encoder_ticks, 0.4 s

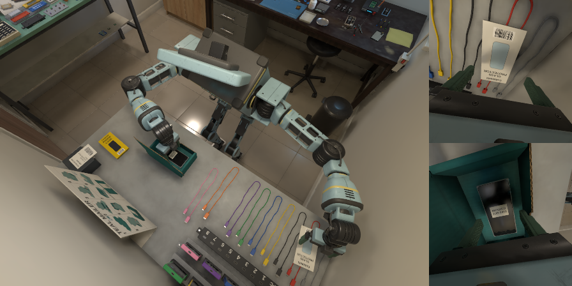R joints 124 17 -85 95 -87 94 -16, 497 -25 906, 0 1 -100, -100 -6 0, 80. L joints 123 84 -81 59 -92 83 -11, 459 750 918, 26 7 -96, -24 97 0, 110. Torso joints 340. Base. Camera 702 416 1883, -34 -27 -90, -61 79 -1
3457,2241,1076,3124,1053,3119,1871,80,3443,3002,1122,2723,1001,2987,1925,110,340,0,0,2048

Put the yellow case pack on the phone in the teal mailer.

3511,2360,1123,3257,1131,3176,1903,110,3446,3002,1124,2723,999,2991,1925,110,338,0,0,2048
